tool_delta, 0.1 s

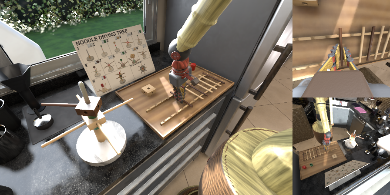R 169 500 559, 18 97 15, 76 -23 61, 13. Camera 536, -1 67 75, 100 1 0

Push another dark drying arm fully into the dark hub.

R500500500500500500487
